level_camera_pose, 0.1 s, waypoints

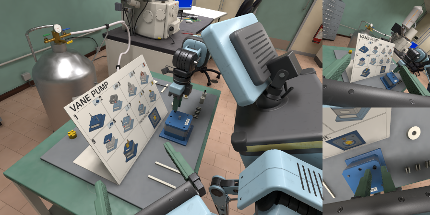R 108 470 612, 0 100 0, 48 0 88, 22. L -15 258 163, -40 16 90, 85 -32 43, 110. Base. Camera 588, 5 62 78, 100 -9 0
R527617403500600500548500588022 L496564291460516590585468543110 B500500500

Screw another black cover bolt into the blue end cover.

R536617414500600500513500599022
